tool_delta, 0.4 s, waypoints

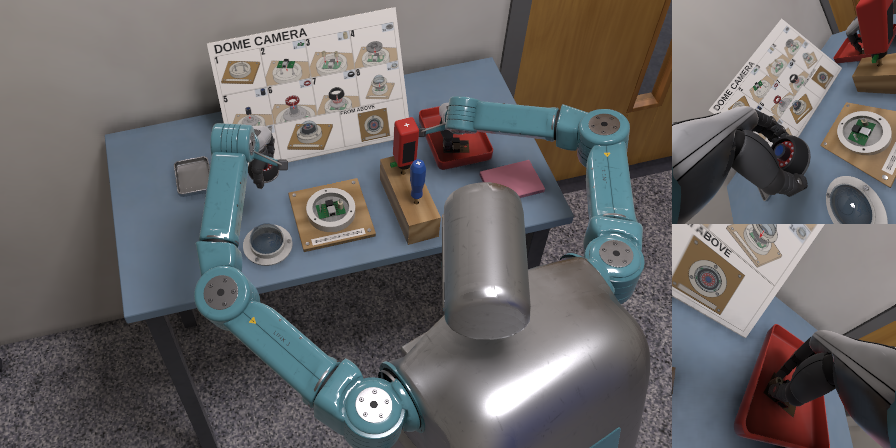R 201 1463 1293, 0 100 0, 2 0 100, 3, tips 15 33 125, 16 57 126, 6 44 73. L -195 1295 1082, 0 100 0, -11 0 -99, 55, tips 15 -11 124, 24 -82 126, 6 -81 125. Base. Camera 1487, -3 81 59, 100 4 0

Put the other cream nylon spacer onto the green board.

R500500495500500500497t500501500i500498499m500500499 L500500500500500500485t500485499i499507499m500509498 B500500500
